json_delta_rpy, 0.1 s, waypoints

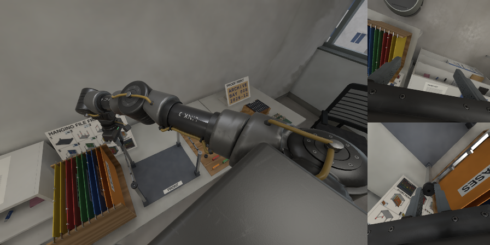R 647 -54 276, 0 0 -100, -76 65 0, 24. L 408 442 535, 0 0 -100, 0 100 0, 110. Base. Head -38 47. Camera 113 -49 873, 54 -42 -73, -62 -79 0

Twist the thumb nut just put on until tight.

{"right": {"position": {"x": -0.3, "y": -0.2, "z": 0.0}, "rotation": {"roll": 0.0, "pitch": 0.0, "yaw": 0.7}, "grip": 0.13}, "left": {"position": {"x": 0.4, "y": -0.4, "z": -0.3}}, "base": {"forward": 0.2, "left": 0.0, "turn_left": 0.0}, "head": {"pan": 0.5, "tilt": 0.1}}
